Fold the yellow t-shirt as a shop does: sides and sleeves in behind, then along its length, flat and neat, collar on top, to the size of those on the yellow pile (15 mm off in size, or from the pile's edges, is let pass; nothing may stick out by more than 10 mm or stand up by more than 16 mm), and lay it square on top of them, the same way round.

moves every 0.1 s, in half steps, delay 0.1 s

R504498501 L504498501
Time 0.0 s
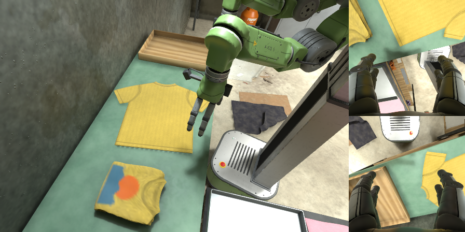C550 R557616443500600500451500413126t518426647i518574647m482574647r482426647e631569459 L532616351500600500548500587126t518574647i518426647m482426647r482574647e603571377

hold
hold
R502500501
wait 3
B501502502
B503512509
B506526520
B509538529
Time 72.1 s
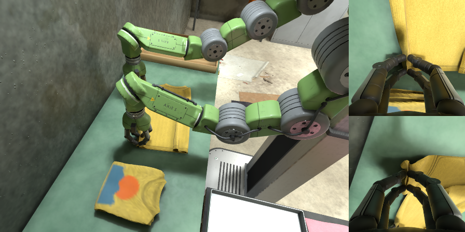C550 R467653417500600500592500538000t518493648i518508648m482506648r482490648e544597422 L477659353500600500599500490001t518508648i518491648m482493648r482508647e552612338

R522480500500516500500 L508494499
R526476500500518500500 L508494501
R530474500500520498500 L510492501
R536476499500522498500 L512494501
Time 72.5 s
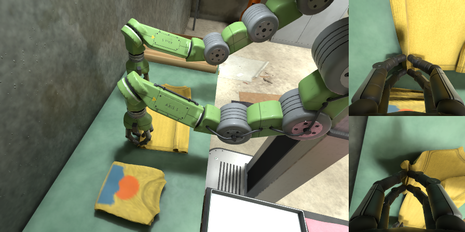C550 R471649416499600500596501528000t518493648i518508648m482506648r482490648e547601422 L478658353500600500599500490001t518508648i518491648m482493648r482508647e552612338

R538476499500524500500 L512494499
R544478499500524498500 L512494499
R544480499500524498500 L512494499
R544486499500524498500 L512496499
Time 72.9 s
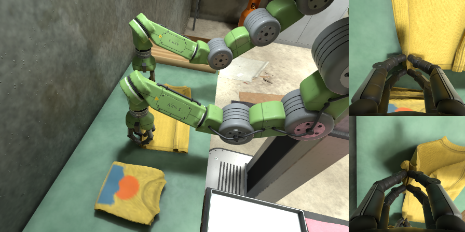C550 R478645416499600500599501511000t518493648i518508648m482506648r482490648e552606422 L480657353500600500599500490001t518508648i518491648m482493648r482508647e554612338

R546490499500526498500 L512496499
R550492498500528498500 L514496499
R556496498500528498500 L514498501
R554498498500530500500 L514498501
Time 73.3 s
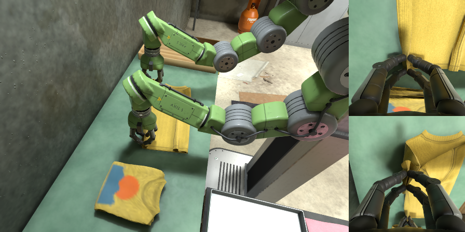C550 R487643416500600500600500493000t518493647i518508648m482506648r482490648e559608422 L482656353500600500599500490001t518508648i518491648m482493648r482508647e556612337

R550504498500530498500 L514500499
R546512497500528498500 L512502499
R542518497500526498500 L510502499
R540520499500526500500 L510500499
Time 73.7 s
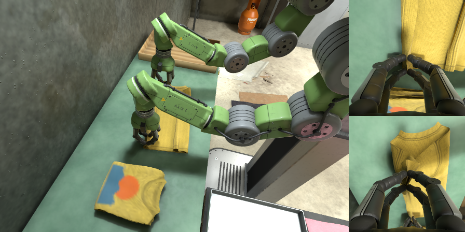C550 R497644415500600500596500473000t518494647i518508648m482505648r482490648e569609422 L485657352500600500599500490001t518508648i518491648m482493648r482508647e558612337

R536522499500526500500e534512502 L512502499e504502500
R532524500500524498500e528512502 L512504499
R526524500500522498500e522512502 L510504501
R522524500500520500500e518516501 L508504499
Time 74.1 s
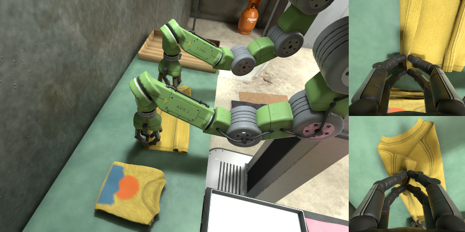C550 R504648415500600500590500456000t518494647i518508648m482505648r482490648e577612422 L486657352500600500599500490001t518508648i518491648m482493648r482508647e560613337

R518520501500518500500e516512501 L504500500
R514520501500516500500e512510501 L506502500
R510516499500514500500e510506501
R510514499500510500500e508504501 L504502500
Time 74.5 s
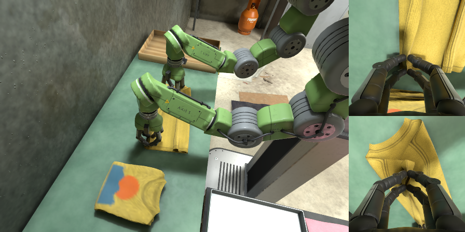C550 R508653415500600500583500444000t518494647i518508648m482505648r482490648e581615423 L487658352500600500599500490001t518508648i518491648m482493648r482508647e561614337

R508510499500508500500e506502500 L504502500
R504506502
hold
R502500500
